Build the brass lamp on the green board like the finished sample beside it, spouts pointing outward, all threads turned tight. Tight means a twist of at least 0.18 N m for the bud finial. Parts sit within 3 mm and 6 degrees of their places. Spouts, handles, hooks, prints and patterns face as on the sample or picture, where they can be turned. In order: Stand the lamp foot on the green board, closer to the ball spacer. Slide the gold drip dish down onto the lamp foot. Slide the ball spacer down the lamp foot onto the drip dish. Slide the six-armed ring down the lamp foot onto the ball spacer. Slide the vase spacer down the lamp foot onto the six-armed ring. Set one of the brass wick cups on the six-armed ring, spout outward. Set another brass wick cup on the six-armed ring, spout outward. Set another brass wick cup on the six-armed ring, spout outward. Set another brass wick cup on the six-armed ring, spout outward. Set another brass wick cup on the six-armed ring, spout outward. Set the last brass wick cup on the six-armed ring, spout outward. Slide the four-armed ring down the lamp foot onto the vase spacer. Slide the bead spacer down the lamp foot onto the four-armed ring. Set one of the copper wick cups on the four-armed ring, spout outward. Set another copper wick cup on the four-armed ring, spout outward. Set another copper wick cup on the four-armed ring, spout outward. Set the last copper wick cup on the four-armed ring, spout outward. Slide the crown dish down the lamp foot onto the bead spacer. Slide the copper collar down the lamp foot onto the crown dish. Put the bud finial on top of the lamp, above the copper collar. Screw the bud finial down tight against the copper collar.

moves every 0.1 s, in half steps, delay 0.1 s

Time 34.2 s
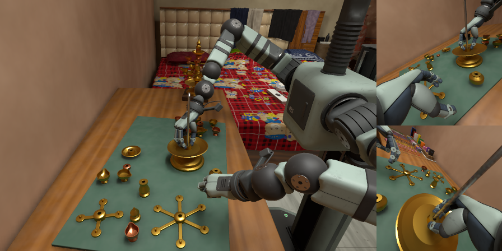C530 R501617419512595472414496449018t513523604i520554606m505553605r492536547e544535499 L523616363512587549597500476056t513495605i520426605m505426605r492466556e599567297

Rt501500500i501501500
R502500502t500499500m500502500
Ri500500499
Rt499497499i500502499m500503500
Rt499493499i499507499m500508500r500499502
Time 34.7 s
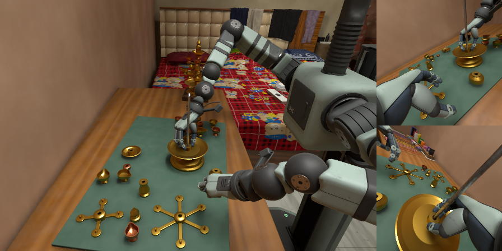C530 R501617419512595472414496449022t514521604i522557605m505555605r492536547e544535499 L523616363512587549597500476056t513495605i520426605m505426605r492466556e599567297

Rt499491500i499511500m500513500r500498505
Ri499508500r500498506
Rm501505500r500499505
Ri499500500r500500504
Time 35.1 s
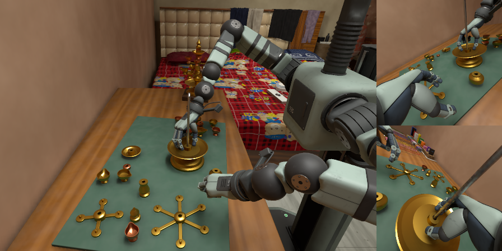C530 R501617419512595472414496449041t513513604i521567605m505567605r492534553e544535499 L523616363512587549597500476056t513495605i520426605m505426605r492466556e599567297

hold
Rm500499500
hold
R500492502 L502494508500502500500
R499482506 L498486521500508500500
R495464515500500502500 L494476542500516500500
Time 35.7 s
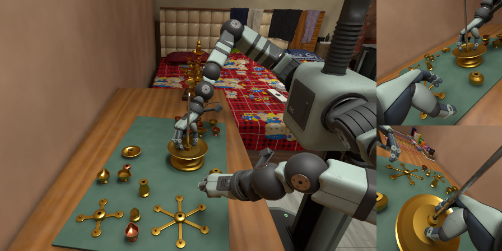C530 R501616419512595472414496449041t513512604i520566605m505566605r492534555e545534499 L523615364512587549597500475056t513495605i520426605m505426605r492466556e598565298

R491448528 L488468562500526500500
R485440546502500502500 L486476574500528500500
R477440568506500501500 L489498576500526500500
R470448585509500502500 L497518566500518500500
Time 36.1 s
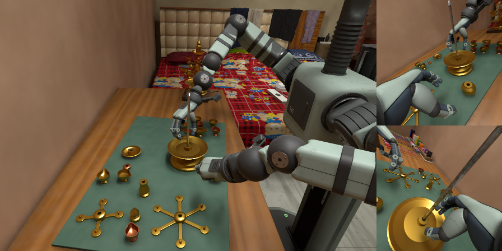C530 R498606426511596474414496449041t513512604i520566605m505566605r492534555e551528505 L520611377521587545591500458056t513495605i520426605m505426605r492466556e584550303

R467464592509500504500 L505528544500510500500
R466482596509500504500 L509524525
R467498598509500502500e514516540 L506512511
R465506599509500502500
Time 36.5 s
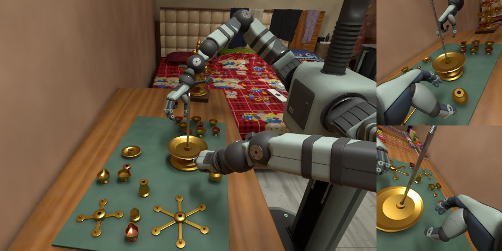C530 R491600446508598480414497449041t513512604i520566605m505566605r492534555e557528514 L521616385524587544588499452056t513495605i520426605m505426605r492466556e578549306

R466510595509500504500
R473508579507500505500
R482504553505500503500
R490500531
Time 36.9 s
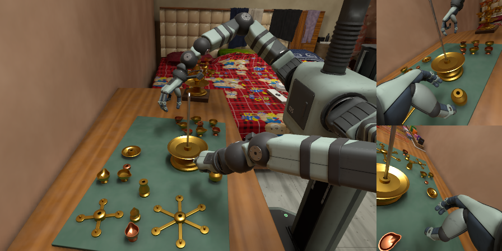C530 R484601463506599485414497449041t513512604i520566605m505566605r492534555e559530519 L521616386524587544588499452056t513495605i520426605m505426605r492466556e578549306

hold
hold
R502500500
hold
hold
